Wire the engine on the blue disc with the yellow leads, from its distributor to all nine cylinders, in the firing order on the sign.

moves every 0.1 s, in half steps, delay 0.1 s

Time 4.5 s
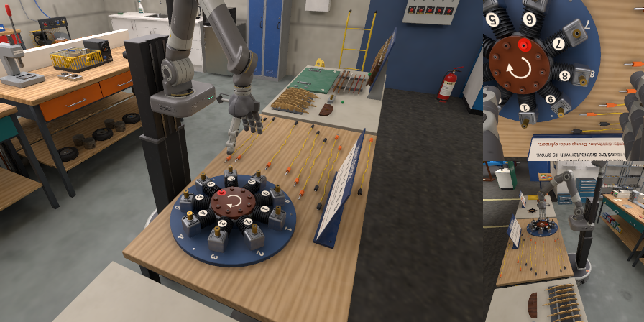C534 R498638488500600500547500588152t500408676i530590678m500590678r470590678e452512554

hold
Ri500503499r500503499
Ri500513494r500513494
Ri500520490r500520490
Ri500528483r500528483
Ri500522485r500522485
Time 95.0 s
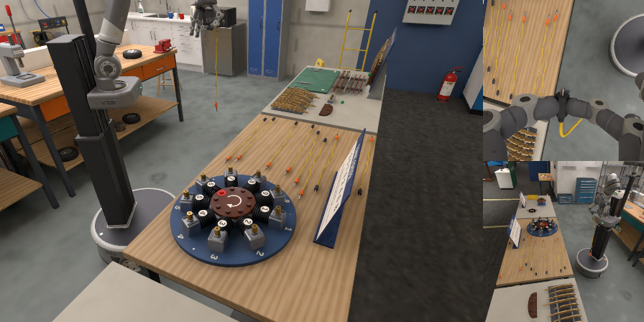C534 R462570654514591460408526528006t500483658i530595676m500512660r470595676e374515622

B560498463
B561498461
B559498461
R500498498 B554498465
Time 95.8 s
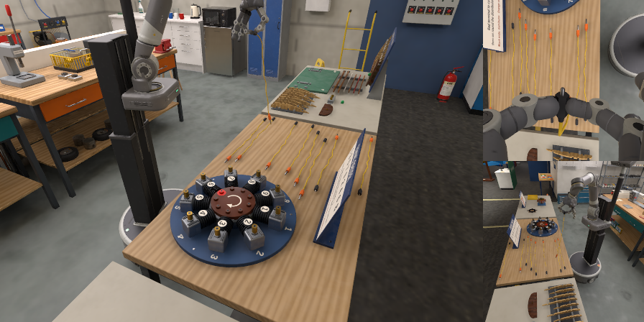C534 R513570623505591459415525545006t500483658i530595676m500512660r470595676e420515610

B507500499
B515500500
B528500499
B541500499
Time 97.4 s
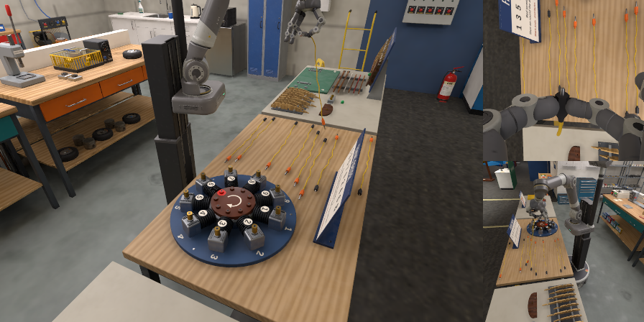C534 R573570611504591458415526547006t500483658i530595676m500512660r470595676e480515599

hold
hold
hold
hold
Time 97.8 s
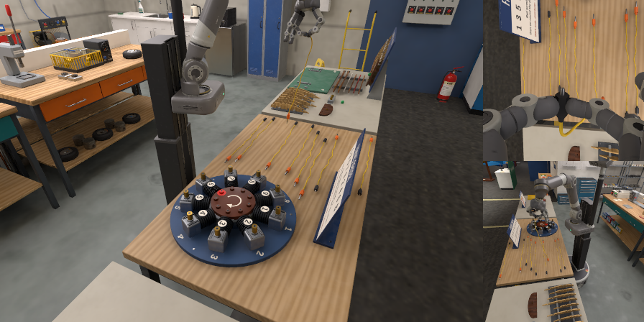C534 R573570611505591458415526547006t500483658i530595676m500512660r470595676e480515599

E499500
E487511
E463533
E437556
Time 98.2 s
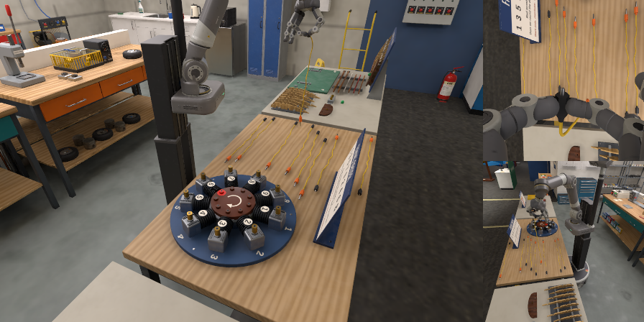C534 R573570611505591458415526547006t500483658i530595676m500512660r470595676e480515599

E425567
E436557
hold
hold
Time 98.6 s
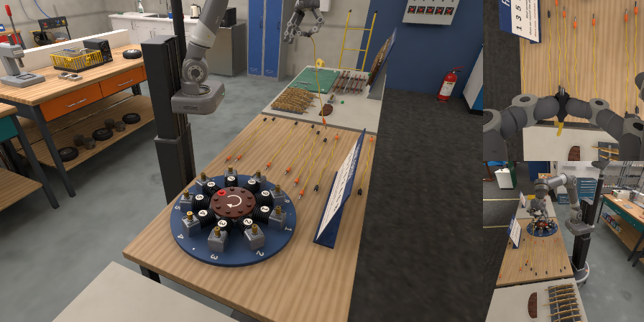C534 R573570611505591458415526547006t500483658i530595676m500512660r470595676e480515599

hold
hold
hold
hold
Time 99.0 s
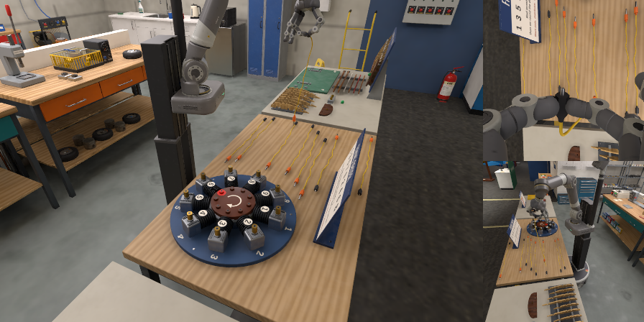C534 R573570611505591458415526547006t500483658i530595676m500512660r470595676e480515599

hold
hold
hold
hold
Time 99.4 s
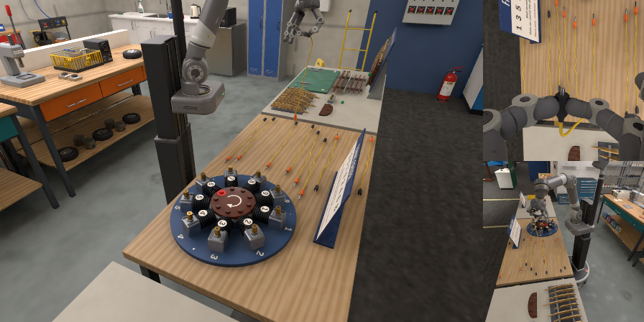C534 R573570611505591458415526547006t500483658i530595676m500512660r470595676e480515599

hold
hold
hold
hold
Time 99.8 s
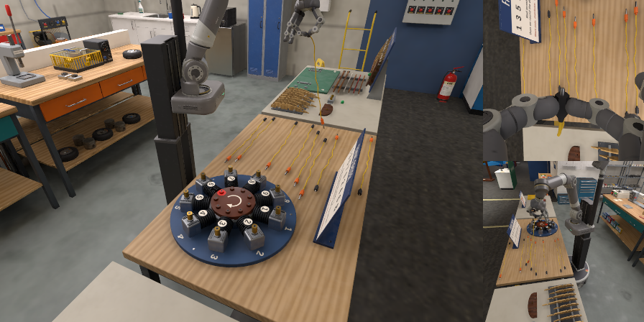C534 R573570611505591458415526547006t500483658i530595676m500512660r470595676e480515599

hold
hold
hold
hold
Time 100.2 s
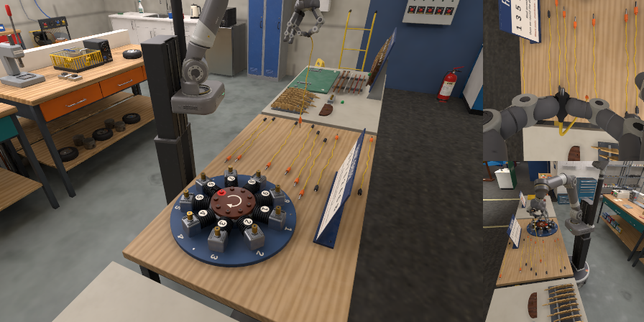C534 R573570611505591458415526547006t500483658i530595676m500512660r470595676e480515599

hold
hold
hold
hold
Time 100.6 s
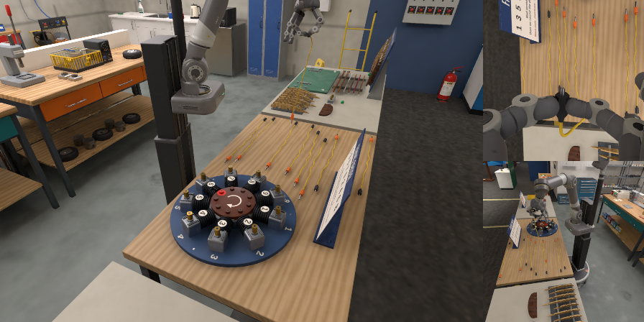C534 R573570611505591458415526547006t500483658i530595676m500512660r470595676e480515599

hold
hold
hold
hold
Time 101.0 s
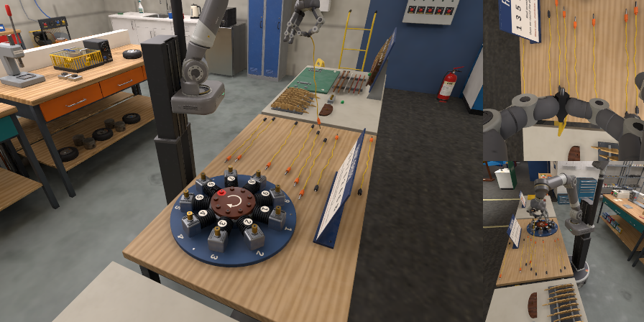C534 R573570611505591458415526547006t500483658i530595676m500512660r470595676e480515599

hold
hold
hold
hold
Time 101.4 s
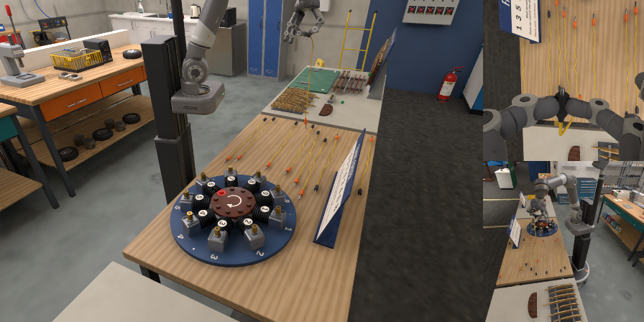C534 R573570611505591458415526547006t500483658i530595676m500512660r470595676e480515599

hold
hold
hold
hold
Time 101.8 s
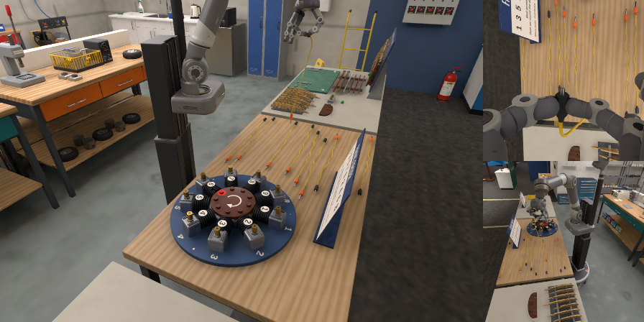C534 R573570611505591458415526547006t500483658i530595676m500512660r470595676e480515599

hold
hold
hold
hold
